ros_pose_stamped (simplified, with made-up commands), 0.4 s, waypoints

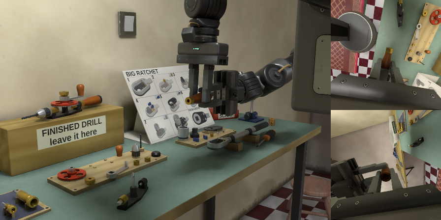R 431 -44 896, -1 100 0, -1 0 -100, 24. L 432 -25 901, -1 8 -100, 100 1 -1, 24. Camera -28 627 1033, 64 -74 -20, -76 -65 0
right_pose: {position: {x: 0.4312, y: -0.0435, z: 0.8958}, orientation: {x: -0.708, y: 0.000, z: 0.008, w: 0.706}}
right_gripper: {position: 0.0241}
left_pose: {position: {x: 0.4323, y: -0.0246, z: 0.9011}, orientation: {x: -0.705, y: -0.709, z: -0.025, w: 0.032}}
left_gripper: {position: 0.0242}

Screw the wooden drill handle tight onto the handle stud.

right_pose: {position: {x: 0.4308, y: -0.0451, z: 0.8957}, orientation: {x: -0.707, y: -0.001, z: 0.000, w: 0.708}}
right_gripper: {position: 0.0146}
left_pose: {position: {x: 0.4327, y: -0.0249, z: 0.9011}, orientation: {x: -0.705, y: -0.709, z: -0.025, w: 0.030}}
left_gripper: {position: 0.0402}
